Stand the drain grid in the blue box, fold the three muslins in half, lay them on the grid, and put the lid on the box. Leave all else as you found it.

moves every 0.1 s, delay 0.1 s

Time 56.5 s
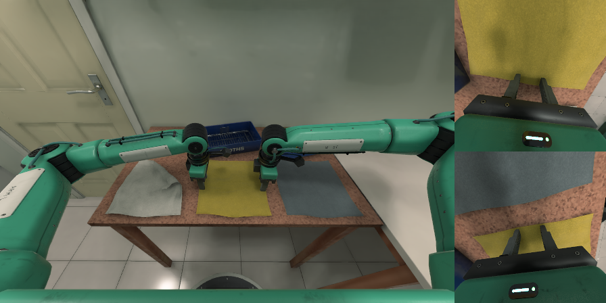C544 R534625335500600500493500400043e623553314 L477627337500600500495500400042e387578317 E500543

L500501499
L500503499
L500504499500500500503
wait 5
R500503499501500499492 L500503499500500500490
R499503499501500499490 L501503499500500500490
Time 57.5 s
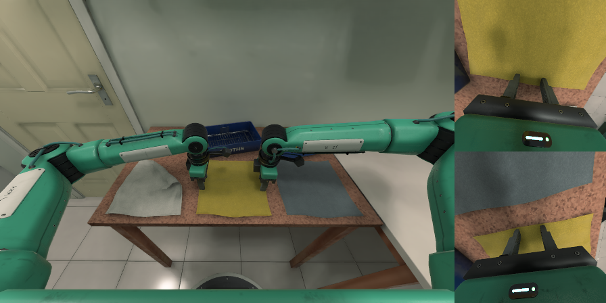C543 R534625335500600500493500400043e622552314 L477627338500600500495500400044e387578317 E500543

R499502500500500500490 L501502499500500500490
R499502501500500500490 L501502499500500500490
R499502501501500500490 L502502499500500500490
R498502500501500500490 L502502499500500500490
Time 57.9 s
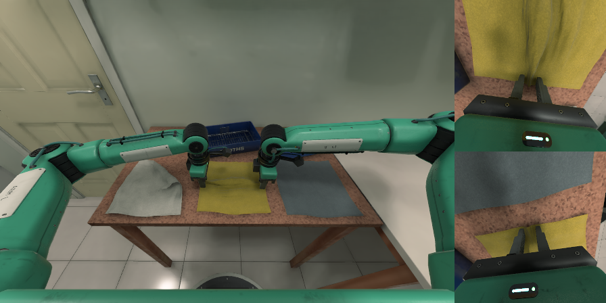C544 R533625335501600500494500400019e622552315 L478627337500600500495500400018e388578318 E500543

R498501500501500501490 L501501499500500500491
R499501500500500500493 L501501499500500500492
R500500500 L500500499
R500500500500501500495 L500500499500500499495
